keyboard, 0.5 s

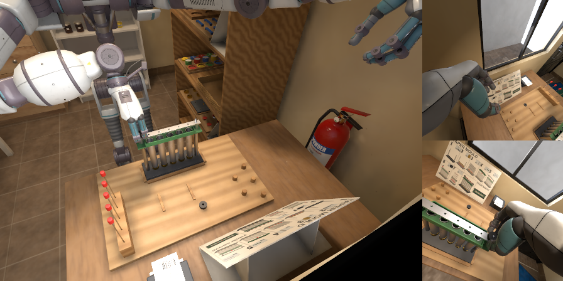R -235 560 589, 1 100 0, 41 -1 -91, 19, tips 20 37 153, 34 76 154, 8 77 154. L 370 210 536, -53 85 4, -21 -18 96, 42, tips 22 -27 153, 30 -89 155, 6 -89 154. Base. Camera 807, 3 71 71, 100 -4 0

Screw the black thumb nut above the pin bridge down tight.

R> q2 x1 thumb -3 -15 5 index 2 7 2 middle 0 8 3
